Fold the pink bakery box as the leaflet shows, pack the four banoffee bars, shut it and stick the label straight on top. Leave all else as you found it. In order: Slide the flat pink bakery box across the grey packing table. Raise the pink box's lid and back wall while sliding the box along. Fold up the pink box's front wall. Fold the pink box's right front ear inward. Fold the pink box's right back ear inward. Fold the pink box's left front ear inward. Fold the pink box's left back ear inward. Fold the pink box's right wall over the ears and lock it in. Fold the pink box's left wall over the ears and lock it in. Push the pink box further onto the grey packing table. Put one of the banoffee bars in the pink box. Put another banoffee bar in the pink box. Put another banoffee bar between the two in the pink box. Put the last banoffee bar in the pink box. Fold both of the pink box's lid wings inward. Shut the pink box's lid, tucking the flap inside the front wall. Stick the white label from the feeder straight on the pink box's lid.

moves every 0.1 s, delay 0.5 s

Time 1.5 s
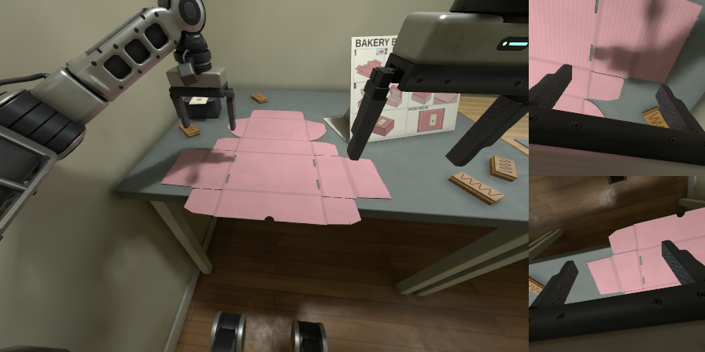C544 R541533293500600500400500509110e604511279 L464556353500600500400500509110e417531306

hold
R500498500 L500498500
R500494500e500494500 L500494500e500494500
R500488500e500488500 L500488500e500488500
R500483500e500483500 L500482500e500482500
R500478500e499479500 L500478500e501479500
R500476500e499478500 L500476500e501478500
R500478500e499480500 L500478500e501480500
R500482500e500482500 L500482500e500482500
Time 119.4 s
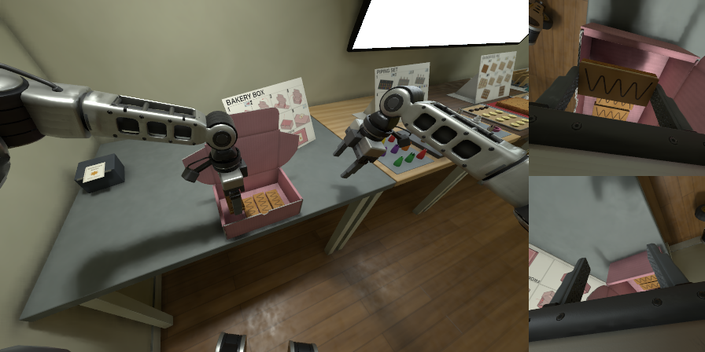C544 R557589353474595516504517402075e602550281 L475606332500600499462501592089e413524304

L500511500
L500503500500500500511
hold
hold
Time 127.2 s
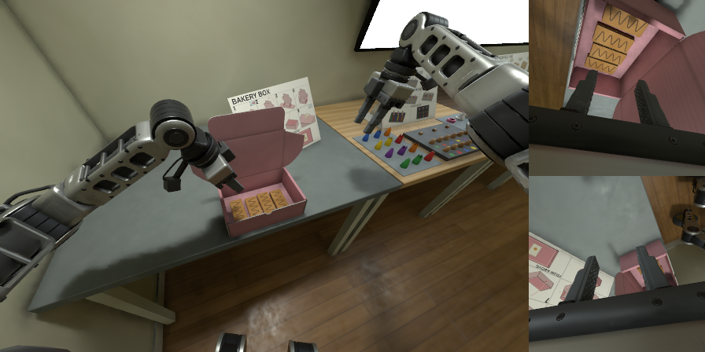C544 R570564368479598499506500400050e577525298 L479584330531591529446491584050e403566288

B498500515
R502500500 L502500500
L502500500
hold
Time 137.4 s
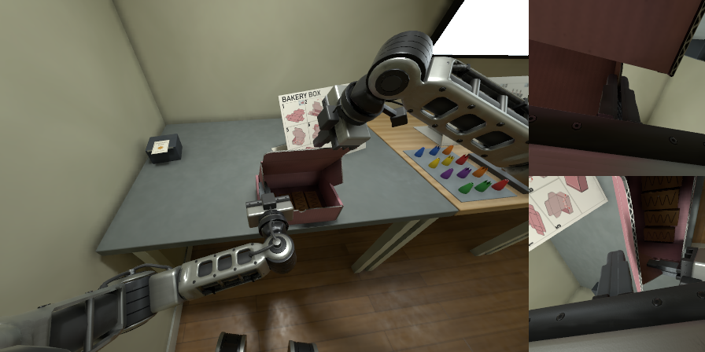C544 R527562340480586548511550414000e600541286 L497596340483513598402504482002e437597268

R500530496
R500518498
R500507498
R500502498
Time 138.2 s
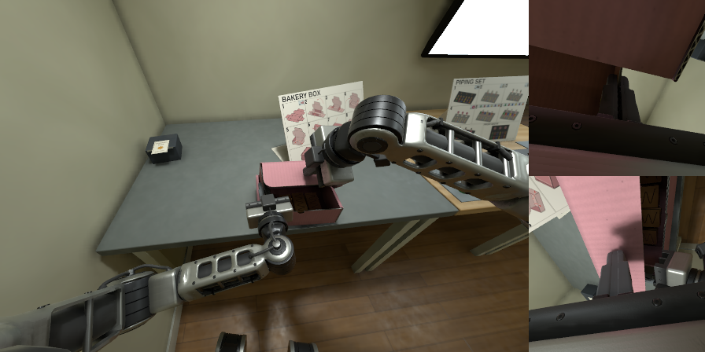C544 R525575331480585549510551415000e602548282 L497596340483511598402505482002e437597268

hold
hold
hold
hold
hold
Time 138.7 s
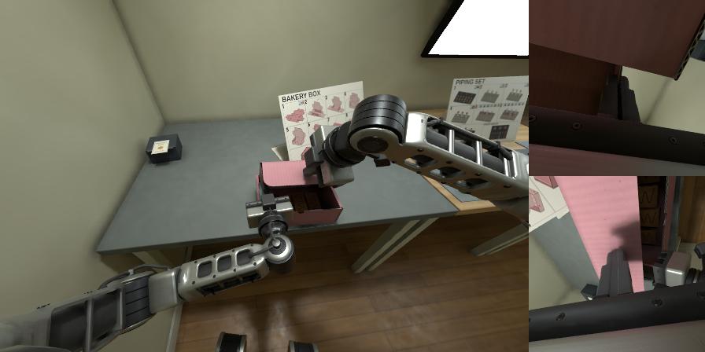C544 R525575331480585548510551415000e602548282 L497596340483512598402505482002e437597268

hold
L500500501
L501499493498500500500e501501500
L504498478494500499500e502503494
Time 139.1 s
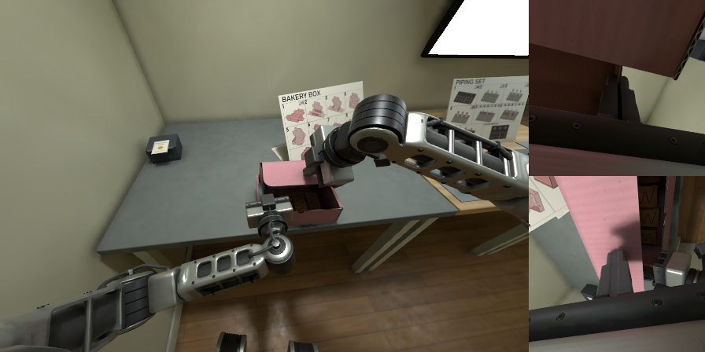C544 R525575331480585548511551414000e602548282 L497596340483512598402504483030e437597268

L506496467492501498500e504506488
L506496464491501497500e505507486
L490499470490501497493
L464503481489502497500
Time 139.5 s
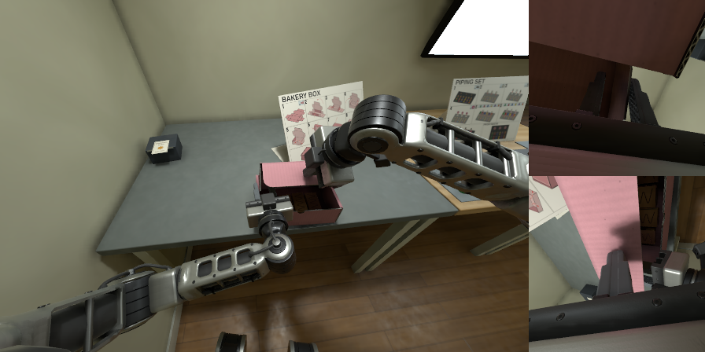C544 R525575331480586548511550414000e602548282 L497595338483515597402504482030e437597268

L450506498485502497504
L454507517479503496500e459488503
R501505499 L466506533475504494509e473485518
R502512494 L476505543473504493500e488484528
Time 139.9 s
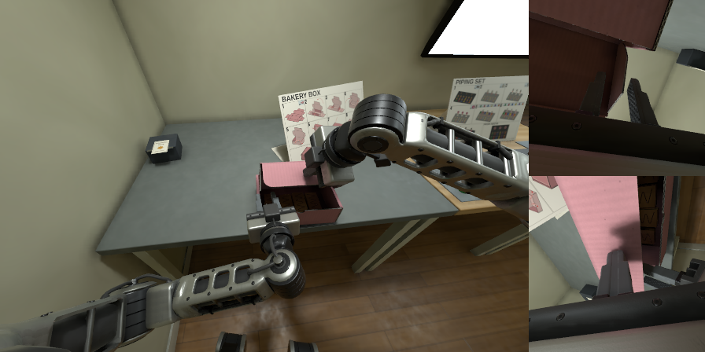C544 R525575331480586548511550414000e602548282 L497594325486527595402505484023e437600262

R502518490 L482504546471505493510
R503520490 L485503547471505493500
R503521490 L494506546472506491515
R503521491 L509511545473507489500
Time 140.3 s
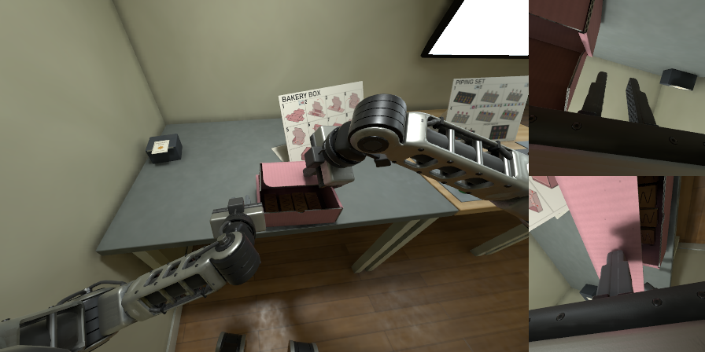C544 R525576330480585548511550414000e602548282 L477597333494558581401508487036e420596263

R503520492 L524515541476507488515
R503519493 L533517535481507489500
R502516494 L538518528485506490504
R501510496 L543516518489503494500
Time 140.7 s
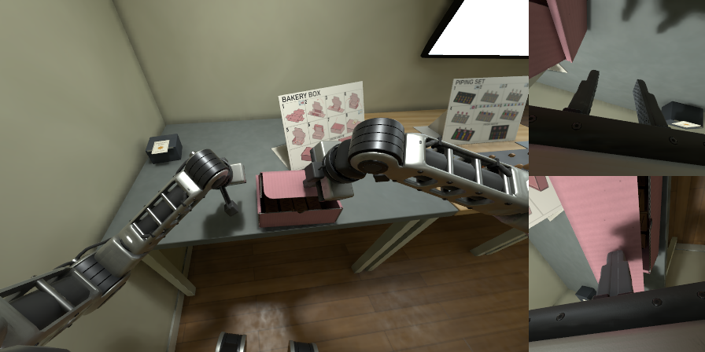C544 R526584325479585548511550414000e604552278 L473599353508586549402515490061e423588279

L547513509493501498500
L548511502496501500500
L547510499497500501500
L546509498497499502500
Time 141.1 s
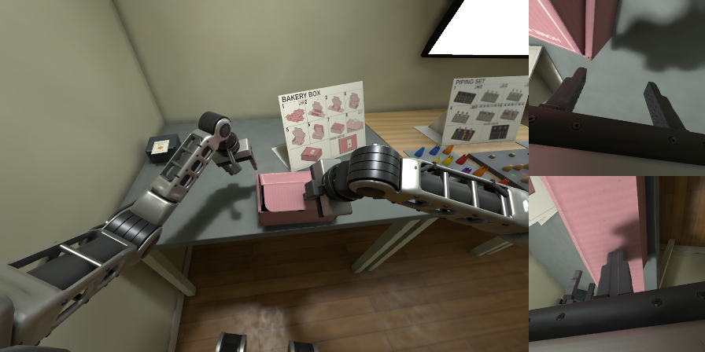C544 R526591322480586548511550414000e606556275 L487606368527594522405529493080e438578294

L542509497497500502500
L529507494498500501500
L516504492499500500500
L508503493
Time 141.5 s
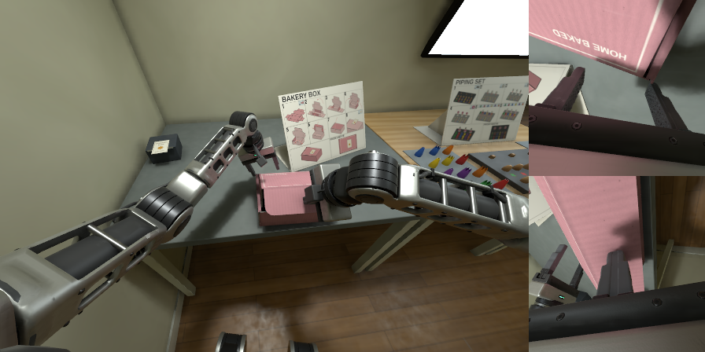C544 R526591322480586548511550414000e606556275 L505610369527595515405529492080e454570299

L505503495
L503502496499499499500
hold
R499501503
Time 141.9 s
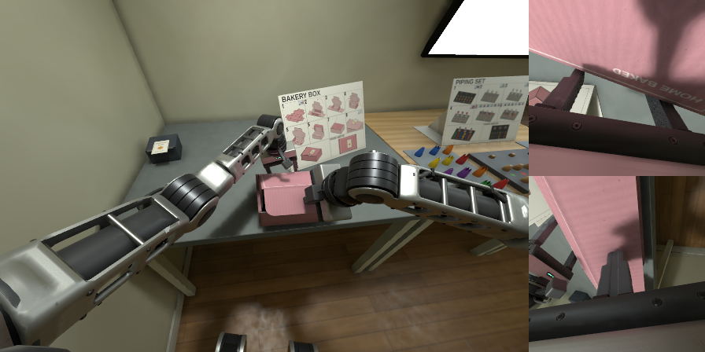C544 R527591321480586547511550414000e606556275 L517613367525596512404527491081e465565299

R499502506
R498503509
R498504510
R498505510
